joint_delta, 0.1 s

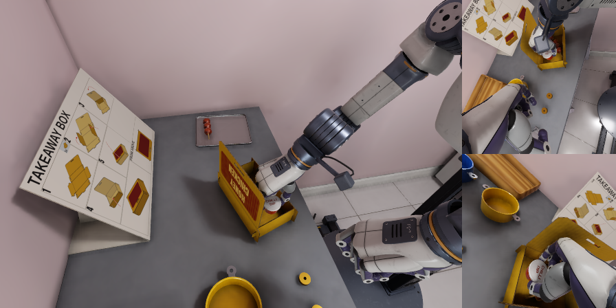R joints 20 14 -34 118 4 -98 35, 495 -87 85, -4 0 -100, 100 4 -4, 21, tips 15 21 124, 15 70 125, 6 45 63, -10 43 56, -22 41 51. L joints 72 47 -72 129 71 -87 40, 402 119 192, -24 20 -95, -74 60 31, 32, tips 15 -15 108, 16 -79 109, 6 -44 74, -10 -40 66, -21 -39 59. Torso joints 719. Base. Camera 672 202 593, -17 -67 -72, -97 23 1

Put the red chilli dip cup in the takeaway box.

R479505494481489539504485t501513497i502486497m500500500r500499500l501500500 L500500500500500500500501t500500500i500499500m500500500r500500500l500500499 B500500500
